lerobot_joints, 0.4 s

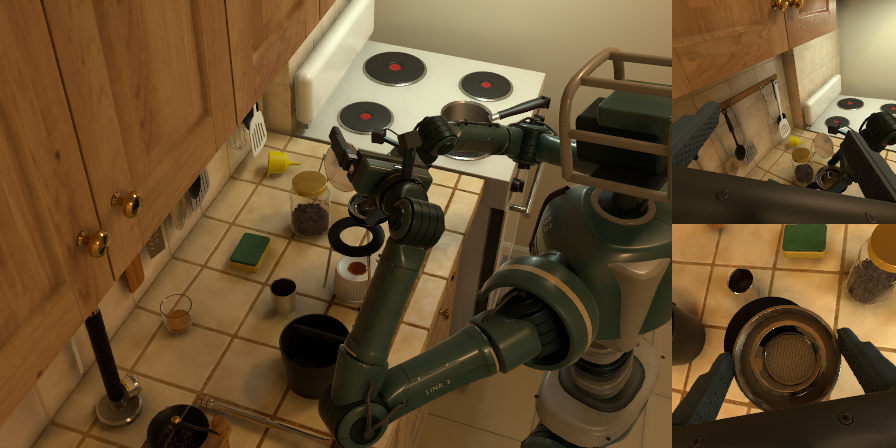R joints 69 16 -60 104 53 -89 -145, 503 38 231, 45 36 -81, 63 -78 0, 92. L joints 62 65 9 131 -88 75 4, 359 243 568, 82 -57 -7, -55 -74 -39, 110. Torso joints 501. Base. Camera -252 1067 1329, 47 -57 -67, -77 -64 0
{"right_j1.pos": 69.2, "right_j2.pos": 16.0, "right_j3.pos": -59.6, "right_j4.pos": 103.7, "right_j5.pos": 52.6, "right_j6.pos": -88.6, "right_j7.pos": -145.4, "right_grip.pos": 84, "left_j1.pos": 61.8, "left_j2.pos": 64.6, "left_j3.pos": 8.8, "left_j4.pos": 130.9, "left_j5.pos": -88.3, "left_j6.pos": 74.8, "left_j7.pos": 4.1, "left_grip.pos": 100, "t1.pos": 501.1, "forward.pos": 0.0, "left.pos": 0.0, "turn_left.pos": 0.0}

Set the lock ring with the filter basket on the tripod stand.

{"right_j1.pos": 68.0, "right_j2.pos": 11.0, "right_j3.pos": -63.6, "right_j4.pos": 98.1, "right_j5.pos": 48.1, "right_j6.pos": -84.9, "right_j7.pos": -144.6, "right_grip.pos": 72, "left_j1.pos": 61.8, "left_j2.pos": 64.5, "left_j3.pos": 8.7, "left_j4.pos": 131.0, "left_j5.pos": -88.3, "left_j6.pos": 74.8, "left_j7.pos": 4.2, "left_grip.pos": 100, "t1.pos": 501.1, "forward.pos": 0.0, "left.pos": 0.0, "turn_left.pos": 0.0}
